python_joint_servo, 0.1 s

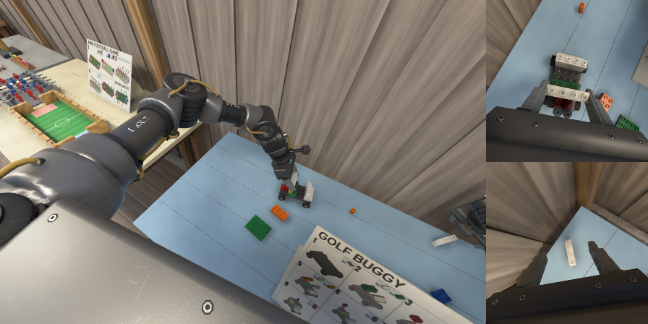R joints 70 50 -85 78 -69 -39 -15, 598 -519 109, 30 -40 -87, -80 -60 0, 74. L joints 81 15 -113 76 -37 10 -112, 580 21 94, 3 -50 -87, -100 -7 0, 63. Torso joints 767. Base. Camera 120 30 718, 58 25 -77, 40 -92 0
right.servo_j([1.219, 0.880, -1.486, 1.361, -1.210, -0.686, -0.254])
right.gripper.move(0.074)
left.servo_j([1.422, 0.259, -1.964, 1.324, -0.637, 0.172, -1.954])
left.gripper.move(0.063)
torso.move(0.767)
base.move(0.000, 0.000, 0.000)

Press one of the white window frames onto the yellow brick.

right.servo_j([1.219, 0.879, -1.486, 1.359, -1.209, -0.685, -0.255])
left.servo_j([1.420, 0.258, -1.965, 1.320, -0.636, 0.173, -1.956])
left.gripper.move(0.077)
